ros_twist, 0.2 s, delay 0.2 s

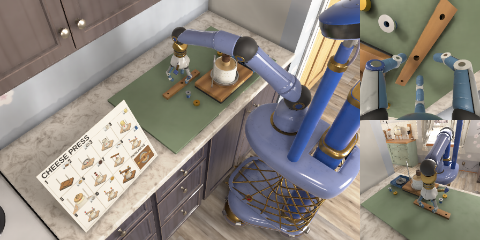R 587 165 64, 0 0 -100, 100 0 0, 64, tips 0 -40 146, 35 20 146, -35 20 147. Base. Camera -229 1039 1231, 43 -45 -78, -74 -68 -1

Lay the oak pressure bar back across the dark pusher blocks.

twist: {linear: {x: -0.001, y: 0.000, z: -0.083}, angular: {x: 0.00, y: 0.00, z: 0.00}}
gripper: {position: 0.061}
thumb: {thumb_x: 0.000, thumb_y: 0.010, thumb_z: 0.000}
index: {index_x: -0.010, index_y: -0.005, index_z: 0.000}
middle: {middle_x: 0.011, middle_y: -0.005, middle_z: 0.000}
cmd_vel: {linear: {x: 0.000, y: 0.000}, angular: {z: 0.00}}
